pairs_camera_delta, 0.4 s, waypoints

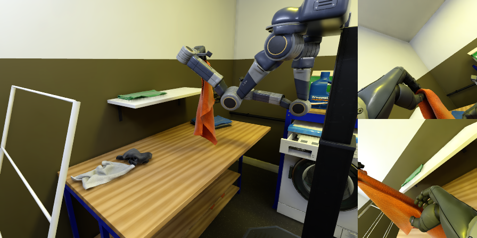R 224 -136 1178, -73 30 -61, -68 -18 71, 32, tips 15 23 124, 21 71 126, 4 70 125, -13 71 122, -28 73 109. L 146 -335 1085, 38 34 86, -22 94 -27, 1, tips 16 -32 124, 20 -48 125, 5 -48 126, -13 -47 121, -28 -49 109. Base. Camera 1354, -3 -96 -28

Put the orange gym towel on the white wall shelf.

R: position x=-12 y=+6 z=-20 rotation rx=+0.0 ry=-0.3 rz=-0.1 grip=+1 thumb thumb_x=+0 thumb_y=+0 thumb_z=+0 index index_x=+0 index_y=+0 index_z=+0 middle middle_x=+0 middle_y=+0 middle_z=+0 ring ring_x=+0 ring_y=+1 ring_z=+0 little little_x=+0 little_y=+0 little_z=+0 | L: position x=+0 y=+0 z=+0 grip=-1 thumb thumb_x=+2 thumb_y=-30 thumb_z=-12 index index_x=-1 index_y=+17 index_z=-8 middle middle_x=+1 middle_y=+8 middle_z=-5 ring ring_x=+0 ring_y=+0 ring_z=+0 little little_x=+0 little_y=+0 little_z=+0
